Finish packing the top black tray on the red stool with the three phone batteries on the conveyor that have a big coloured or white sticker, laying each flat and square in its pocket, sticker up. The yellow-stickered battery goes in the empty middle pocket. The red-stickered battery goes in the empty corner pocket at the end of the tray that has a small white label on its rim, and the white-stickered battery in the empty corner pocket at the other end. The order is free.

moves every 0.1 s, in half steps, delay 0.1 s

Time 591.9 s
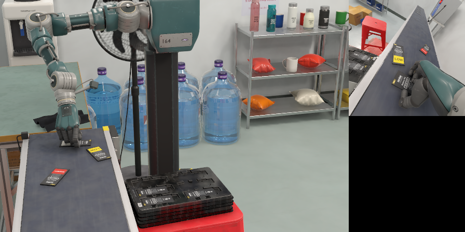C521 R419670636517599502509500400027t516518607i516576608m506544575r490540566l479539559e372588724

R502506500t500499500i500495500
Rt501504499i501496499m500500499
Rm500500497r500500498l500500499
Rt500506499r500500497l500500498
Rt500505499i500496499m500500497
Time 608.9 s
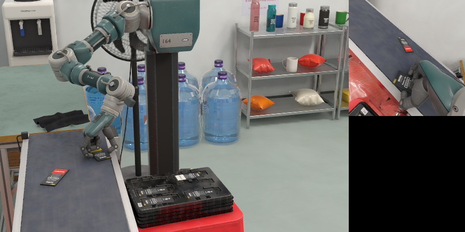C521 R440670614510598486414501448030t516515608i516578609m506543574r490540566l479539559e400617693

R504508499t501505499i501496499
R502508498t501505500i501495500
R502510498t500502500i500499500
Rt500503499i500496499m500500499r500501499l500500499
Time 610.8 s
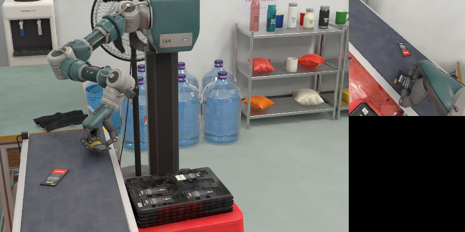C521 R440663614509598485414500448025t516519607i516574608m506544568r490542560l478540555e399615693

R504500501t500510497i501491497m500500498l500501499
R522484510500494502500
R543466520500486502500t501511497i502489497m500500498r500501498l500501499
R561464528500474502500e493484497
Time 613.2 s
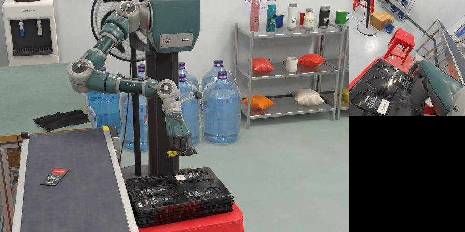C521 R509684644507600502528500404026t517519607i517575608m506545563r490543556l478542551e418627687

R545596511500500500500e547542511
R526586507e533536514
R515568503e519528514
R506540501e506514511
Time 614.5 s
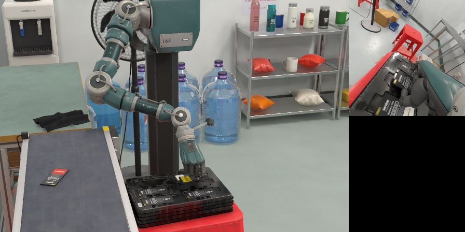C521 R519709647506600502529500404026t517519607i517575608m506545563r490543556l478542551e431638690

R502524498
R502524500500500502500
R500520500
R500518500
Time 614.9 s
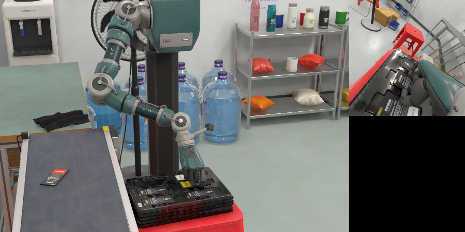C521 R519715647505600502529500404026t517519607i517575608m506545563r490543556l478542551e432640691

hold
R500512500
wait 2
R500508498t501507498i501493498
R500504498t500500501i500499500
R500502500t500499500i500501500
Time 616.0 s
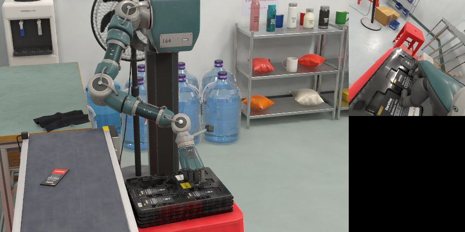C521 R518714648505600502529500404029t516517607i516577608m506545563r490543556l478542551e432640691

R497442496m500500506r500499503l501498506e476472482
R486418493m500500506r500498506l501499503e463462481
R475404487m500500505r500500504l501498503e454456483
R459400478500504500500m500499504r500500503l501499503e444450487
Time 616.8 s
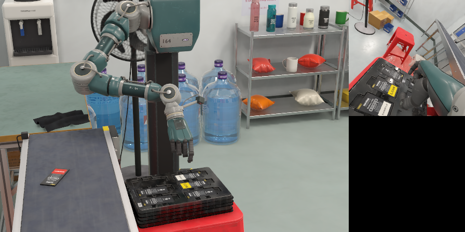C521 R507684642507600500523498403037t515511613i515582614m506544573r490541564l479539559e418626687

R455442479494540493500r500499501
R453444479494540493500
R452444477495540495500
R450448473493540495500e480480500
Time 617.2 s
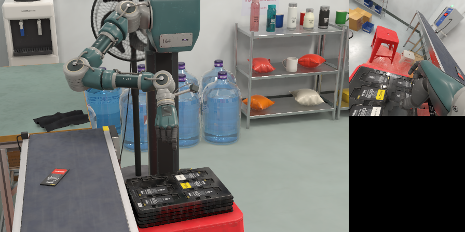C521 R498671638511599494496494400037t515511613i515582614m506543574r490540566l479539559e412624688

R451450471493540493500
R449454468493540493500
R446458466494540493500
R443462462495540495500
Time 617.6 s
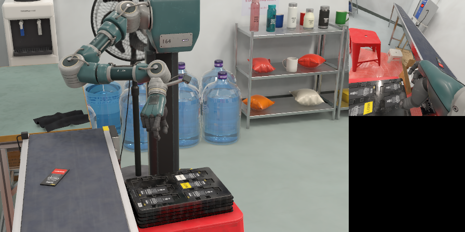C521 R486659632513598484464490407037t515511613i515582614m506543574r490540566l479539560e409620688

R443466461495540495500
R442472457493540493500
R442478455493540493500e490486500
R441482453493540493500e492486500
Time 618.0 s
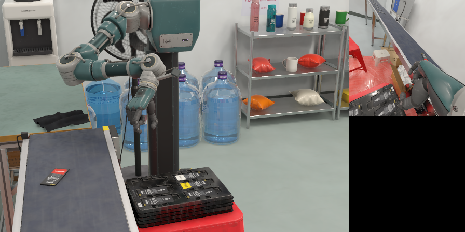C521 R473652623513596476439489422037t515511613i515582614m506543574r490540566l479539560e407619688

R441484451493540493500e496490499
R441488451494540493500e500494498
R441490451494540493500e501496496
R443490450493540493500e503496495
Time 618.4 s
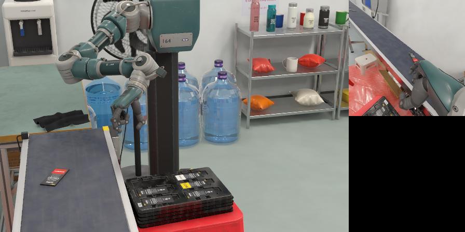C521 R460649614510595469419490442037t515511613i515582614m506543574r490540566l479539560e408617687

R443490448493540493500e507496493
R443490448493540493500e510492490
R441490449493540495500
R441492449493540495500
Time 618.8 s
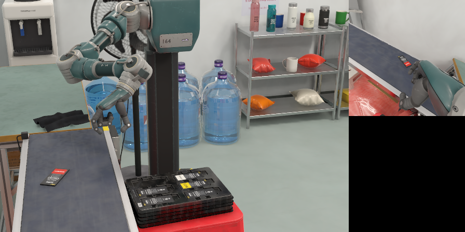C521 R450646605506593463407492464037t515511613i515582614m506543574r490540566l479539560e410616686

R443490448493540493500
R443490448493540493500
R443490448493540493500
R441490449493540493500
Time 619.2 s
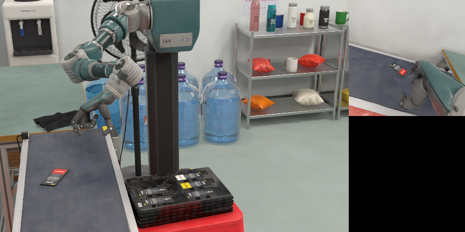C521 R435644593498591458400495496037t515511613i515582614m506543574r490540566l479539560e417614681

R438490447493538493500
R433494440495526495500e527466474
R428500435498514498500
R431508443
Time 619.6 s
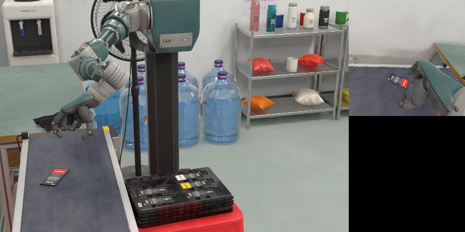C521 R424642584492589456401500517037t515511613i515582614m506543574r490540566l479539560e423610676

R448514455
R472510473
hold
hold
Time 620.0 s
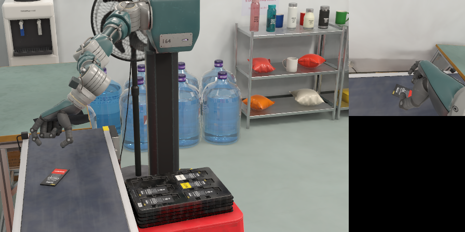C521 R412644575491589456402500520037t515511613i515582614m506543574r490540566l479539560e428605673

hold
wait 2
R501504496
hold
hold
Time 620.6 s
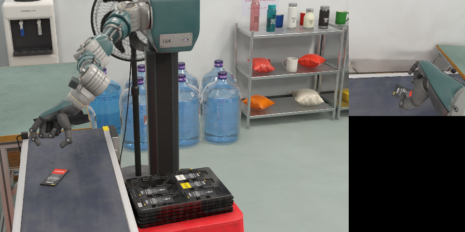C521 R412644575491589456402500519037t515511613i515582614m506543574r490540566l479539560e428605673

R503502495
hold
hold
R502508498
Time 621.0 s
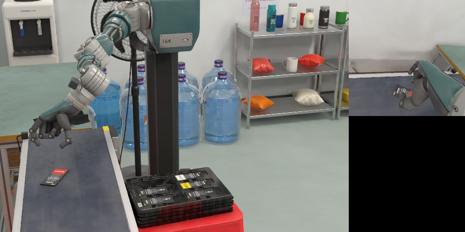C521 R412644574491589456402500519037t515511613i515582614m506543574r490540566l479539560e429605672

R502520498e489520504
R502538498e489536504
R502548498e491546504
R503544495e493542504
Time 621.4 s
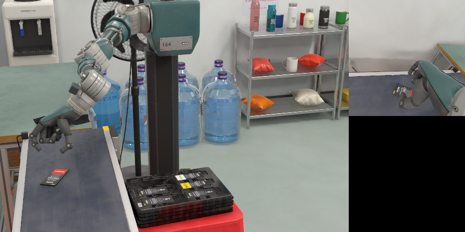C521 R412649575491589456402500519037t515511613i515582614m506543574r490540566l479539560e429608672

R504534497e490536502
hold
hold
hold
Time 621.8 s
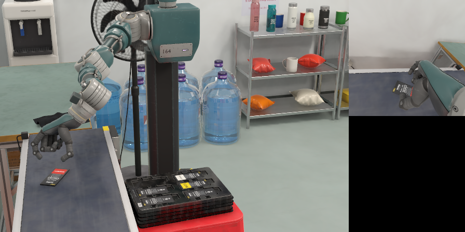C521 R412654575491589456402500519037t515511613i515582614m506543574r490540566l479539560e428615672

hold
hold
R502534498504502499500
R502562498508502498500
R504574497508502498500
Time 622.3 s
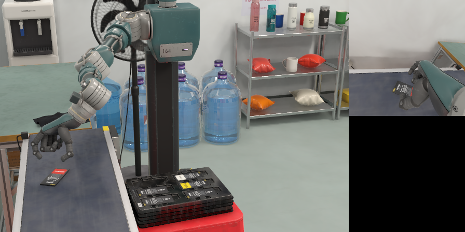C521 R412658575491590457402500520037t515511613i515582614m506543574r490540566l479539560e432616672

R502560498504500499500
R502546498502500500500
R502534498
R501518496
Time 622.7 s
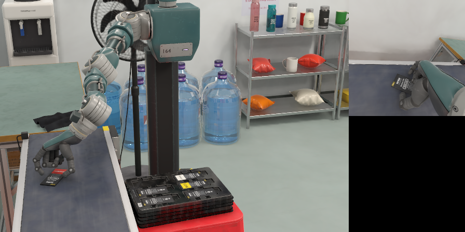C521 R412668575492591460402500520037t515511613i515582614m506543574r490540566l479539560e435617671

hold
R501508496t499500500
Ri499500500
Rt500503496i500498496
R501512496t500505494i500495494
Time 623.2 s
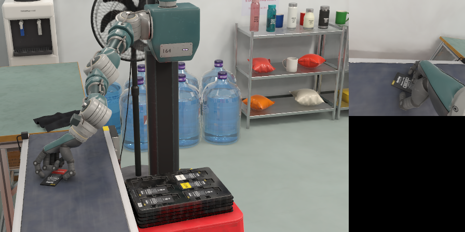C521 R413669575492591460402500520036t515511612i515582613m506543574r490540566l479539560e436617671

R501514494i501495495
R501510494t501504498i501496498
R501508494t501505499i501496499
R501510494i501495500
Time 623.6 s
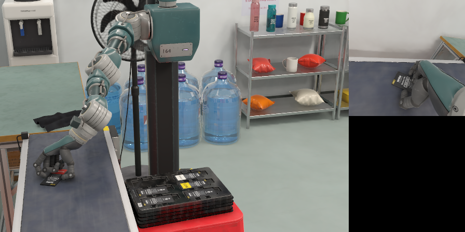C521 R413671575492591460402500520029t516516607i516577608m506543574r490540566l479539560e438617671

Rt500505500i500495500
Rt500502500i500498500
R501510494t500504499i500497499m500500498r500500499l500501499
Ri501496499m500500497r500500498l500501498
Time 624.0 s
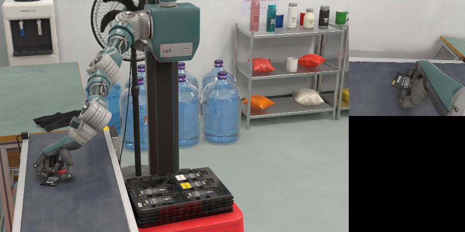C521 R412671575492591460402500520025t517519607i516575608m506543574r490540566l479539559e439617671

Rr500500497
Rm500500498l501500498
Rt500505499i500494499m500500498r500501498l501500498
R501508496
R501502496t500507499i501493498m500500498r500501498l500501498
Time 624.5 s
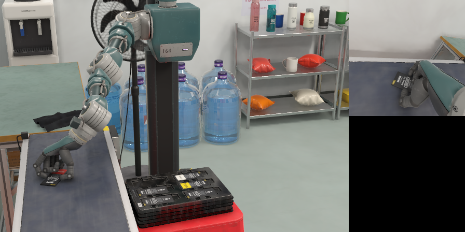C521 R412671575492591460402500520025t517519606i516575607m506543570r490541562l479540556e439617671

R501494496
R503486495t500508498i501492498m500501498r500501498
R503478495
R501472496t500509497i501491497m500501498r500501498l500500499
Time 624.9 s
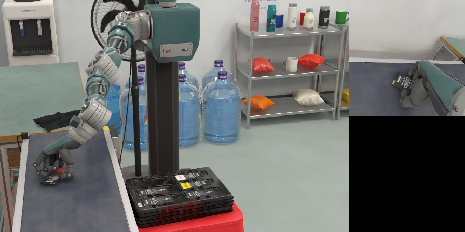C521 R412669575492591460402500520025t517519607i516575608m506544568r490542560l478541555e437617671

R501470496
R502478498t500510497i502489496m500500498r500500498l500500498
hold
Rt500511497i502488496m500500498
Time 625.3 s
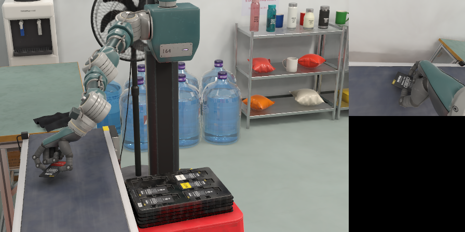C521 R412664575492591460402500520025t517519607i516575608m506545566r490542559l478541554e435616671

hold
R505502497t500513496i502486495r500501499l500501499
R521488512500496500500
R537474531502490502500
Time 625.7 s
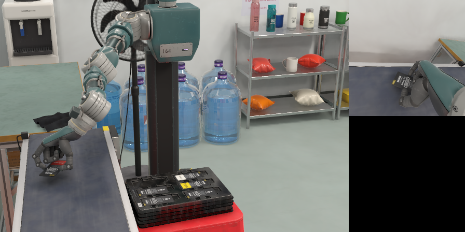C521 R413663575492591460402500520025t517519607i517575608m506545564r490542557l478541552e435616671

R544470544503478504500m500500499r499501499l501500499e412528538
R546476544505466505500
R548486545507460507500
R550492545507460507500
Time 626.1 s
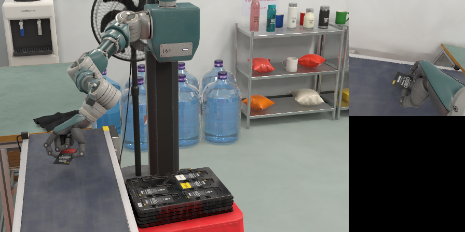C521 R421657583496592461400497503025t516519607i517575608m506545563r490543556l478542551e421621677

R550498547507460505500
R548502547507460505500
R548502545505460505500
R550504545505460505500
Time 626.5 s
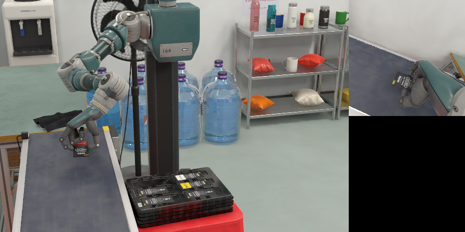C521 R431656593503593464403494475025t516519607i517575608m506545563r489543556l478542551e410624684

R550504545507460505500e457494529
R548504545507460507500e458490527
R548502545506460507500e462490526
R550504545505460505500
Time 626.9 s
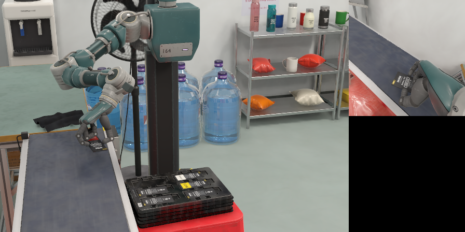C521 R441656603509595469414491449025t516519607i517575608m506545563r489543556l478542551e402624690

R550502543507460505500
R550504543507460505500
R550502545505460505500
R548502545505460505500
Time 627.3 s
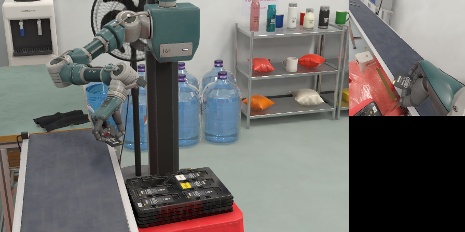C521 R452656613513596476435491425025t516519607i517575608m506545563r489543556l478542551e397623694

R548502545505462505500
R550504543506462507500
R550504543506460507500
R550502543505460505500e484484509
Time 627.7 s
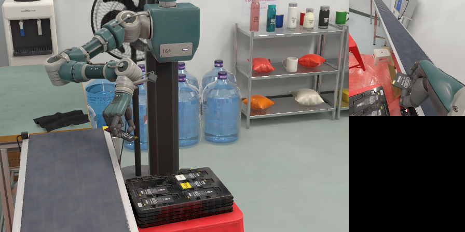C521 R460656622514597483455491411025t516519607i517575608m506545563r489543556l478542551e395622696

R548504545507460505500
R548508545507460505500
R548516545505460505500
R546522544505462505500
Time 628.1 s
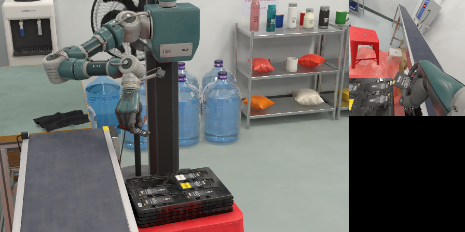C521 R471657633514599491486493401025t516519607i517575608m506545563r489543556l478542551e393620697

R541530543505462505500
R537538541505460505500
R528548537505460505500
R521556532505462505500
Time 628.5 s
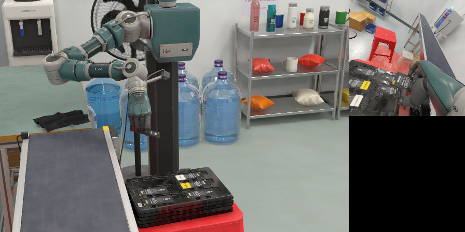C521 R478663641512599497510496401025t516519607i517575608m506545563r489543556l478542551e392621698

R511570526505470505500
R505584524505478503500
R498600523502488502500e490518522
R494610522e493524524
